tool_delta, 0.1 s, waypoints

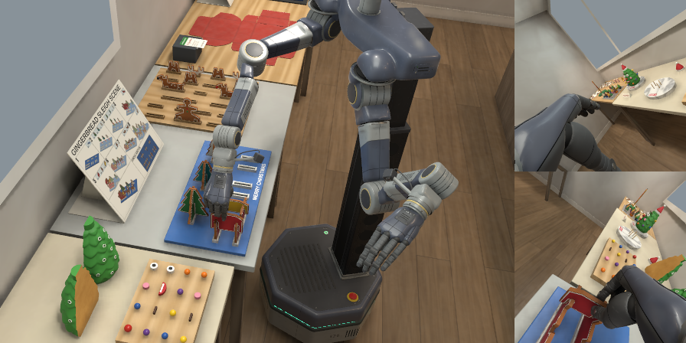R -24 1198 1164, 5 100 -1, -20 0 -98, 0, tips 15 37 125, 16 55 126, 7 44 68, -10 41 60, -22 40 55. L 326 960 813, -33 88 -35, 60 48 64, 96, tips 15 12 123, 21 -106 124, 4 -106 125, -13 -107 122, -28 -104 102. Base. Camera 2128, 4 66 75, 100 -6 0

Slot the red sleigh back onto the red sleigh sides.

R500499509t501506498i501494498m500500502r500500500l500500500 L501500500 B500500500
